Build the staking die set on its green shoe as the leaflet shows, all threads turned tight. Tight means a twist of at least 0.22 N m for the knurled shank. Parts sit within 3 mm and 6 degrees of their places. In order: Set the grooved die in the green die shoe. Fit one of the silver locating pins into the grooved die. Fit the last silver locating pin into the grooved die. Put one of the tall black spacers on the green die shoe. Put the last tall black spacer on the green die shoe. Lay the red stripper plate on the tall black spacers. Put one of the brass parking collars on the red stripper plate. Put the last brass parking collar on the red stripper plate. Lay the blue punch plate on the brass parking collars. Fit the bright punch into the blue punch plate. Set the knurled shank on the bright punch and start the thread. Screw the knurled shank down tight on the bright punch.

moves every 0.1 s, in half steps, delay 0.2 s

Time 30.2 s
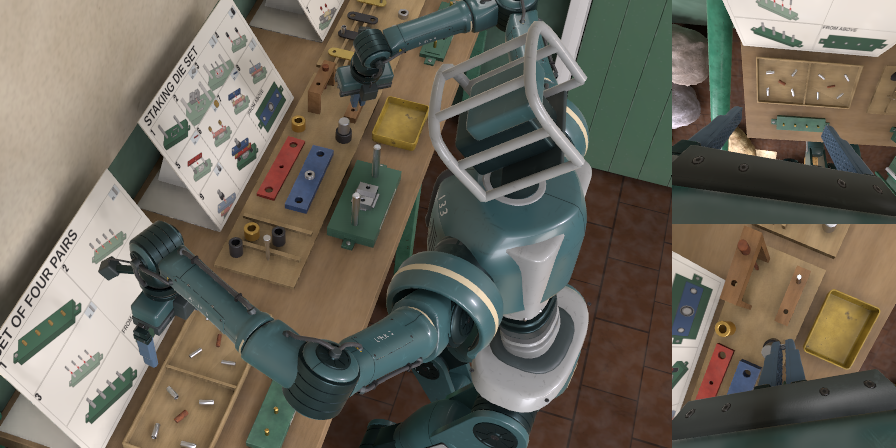C550 R517872642492595530597501523007e590811651 L440833469501600499546500589110e498786422

R509456407498534500500
R511458406498534500500
R509462409500536500500
R509470411500534500500e437466470
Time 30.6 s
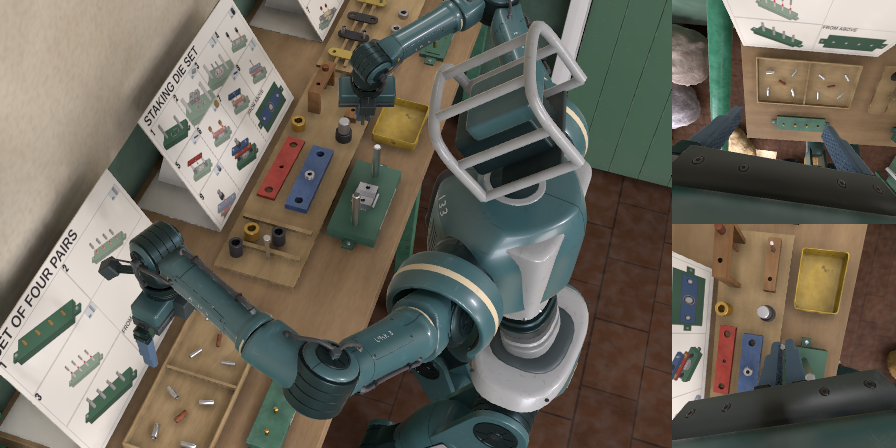C550 R519862621500595531600501497007e578805648 L440833469501600499546500589110e498786422

R508492421500530500500e443474471
R508516437500524500500
R506542457498516500500
R504558476498508500500
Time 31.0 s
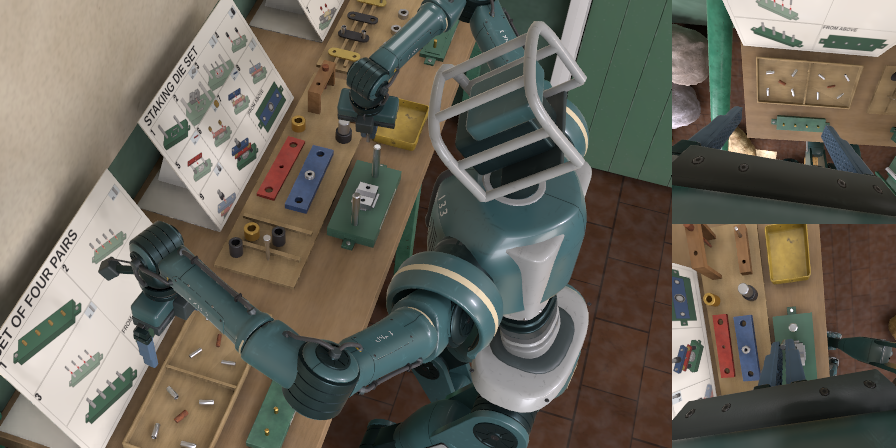C550 R521858603507595531596502474007e565800642 L440833469501600499546500589110e498786422

R501566490
R500566498
R500556500500500500500
R500542500
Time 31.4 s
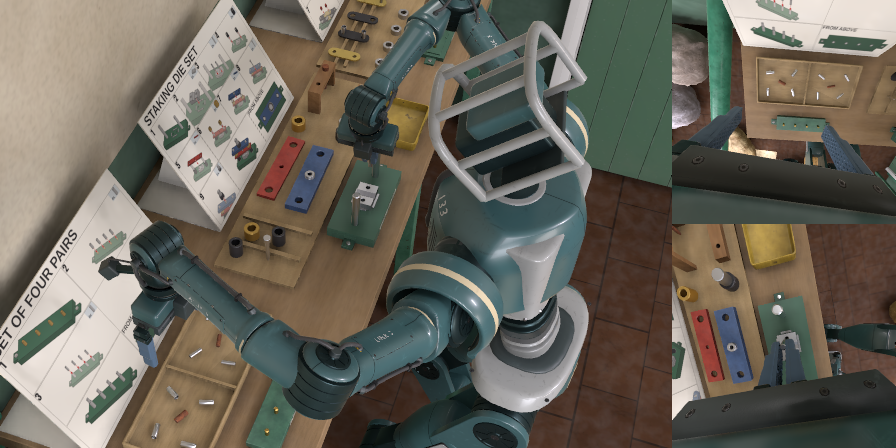C550 R522871598509595530595501468007e561807641 L440833469501600500546500589110e498786422

R500522500
hold
hold
hold
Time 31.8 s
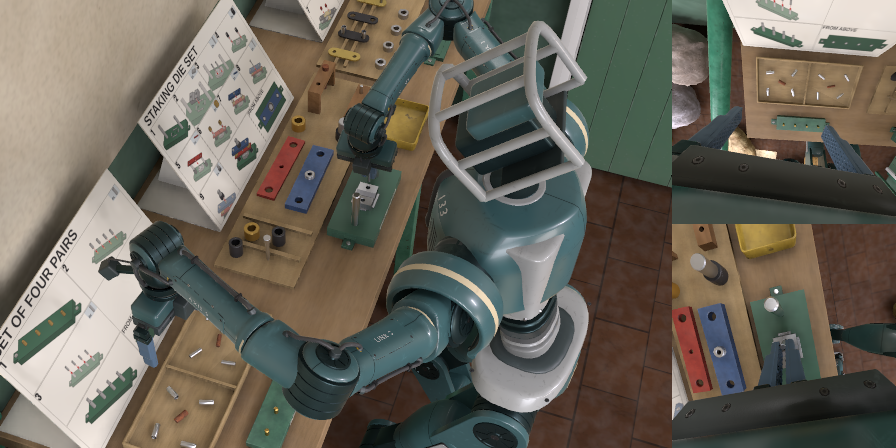C550 R522878598509595530595501468007e560810641 L440833469501600500546500589110e498786422

R498504500496502502500
R498512498492502503500
R498516500
R500516500498500500500
R500514500
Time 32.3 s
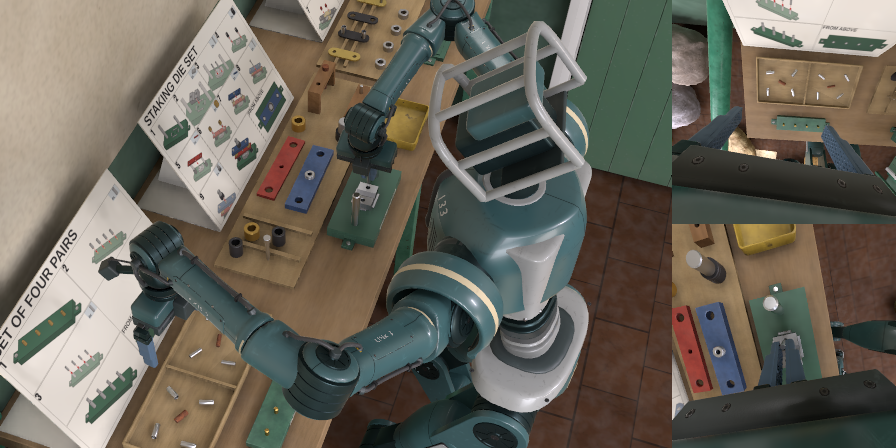C550 R522880598508596526595501467007e561811642 L440833469501600500546500589110e498786422

R500514500
R500512500
R500512500
R500516500e498502500
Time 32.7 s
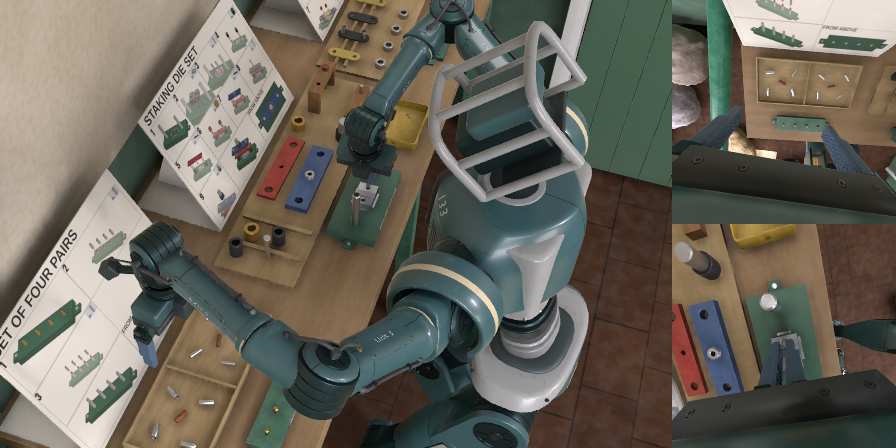C550 R522883598508596526595501467007e561813642 L440833469501600500546500589110e498786422

R500518500e496502498
R500512500
hold
hold
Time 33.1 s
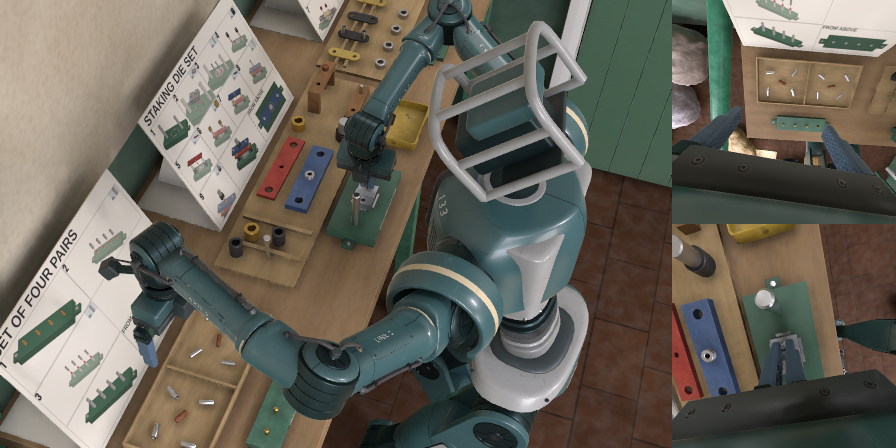C550 R522886598508596526595501467007e560814642 L440833469501600500546500589110e498786422

hold
R500500500500500500515
hold
hold
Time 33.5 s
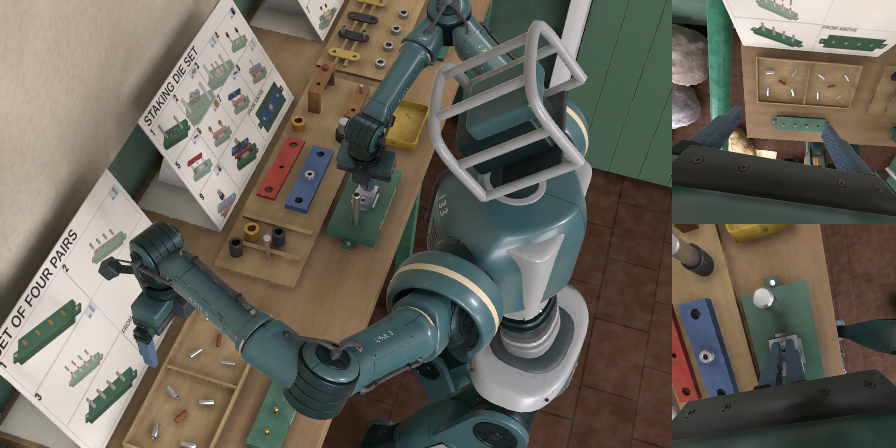C550 R522887598508596526595501467013e560814642 L440833469501600500546500589110e498786422

hold
hold
hold
hold
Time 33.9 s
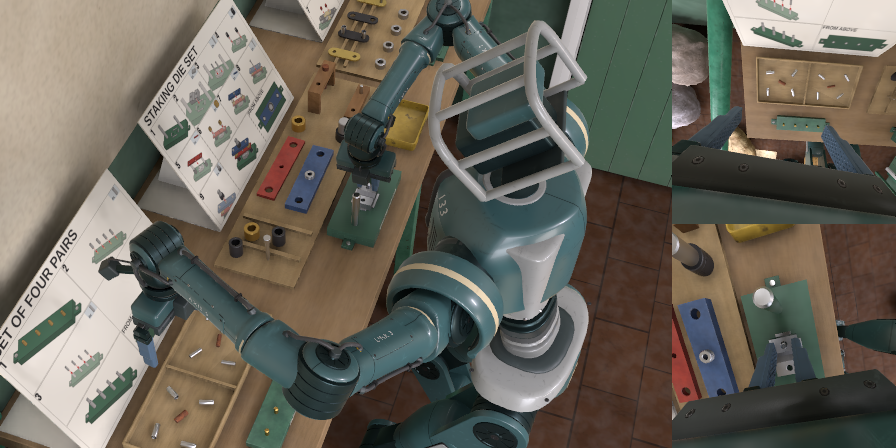C550 R522887598508596526595501467022e560814642 L440833469501600500546500589110e498786422

hold
hold
hold
hold
